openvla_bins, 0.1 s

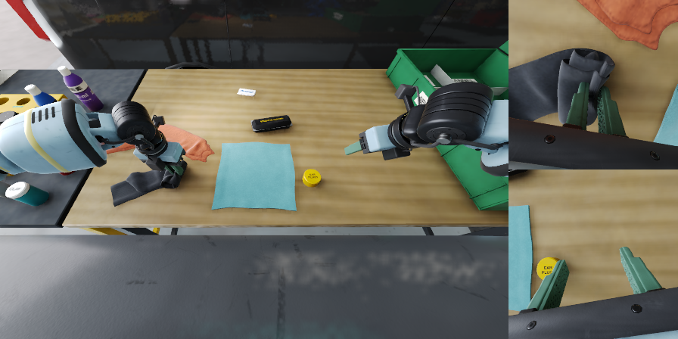R 288 -56 483, -7 13 99, 98 -15 8, 65. L -245 3 571, 6 49 87, 99 10 -12, 13. Base. Head 0 58. Camera 518, 0 -53 -85

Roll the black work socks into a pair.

128 128 128 128 128 128 152 127 127 126 127 136 119 23 128 128 128 128 128
